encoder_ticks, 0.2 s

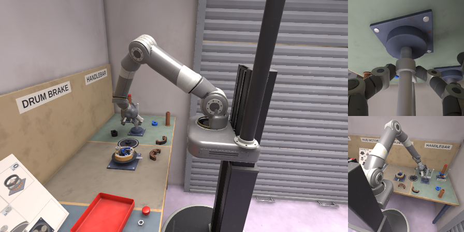R joints 2 52 -27 98 -38 40 10, 535 -374 84, -17 -56 -81, 96 -29 0, 28, tips 0 -27 175, 30 94 176, 0 24 178, -30 94 176. Torso joints 799. Base. Camera 178 810 636, 7 -92 -38, -100 -9 4
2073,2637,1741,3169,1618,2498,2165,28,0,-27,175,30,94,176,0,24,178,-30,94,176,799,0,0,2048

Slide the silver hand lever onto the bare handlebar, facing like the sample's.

2073,2666,1741,3163,1624,2473,2188,13,0,-18,172,30,95,176,0,9,173,-30,94,176,799,0,0,2048
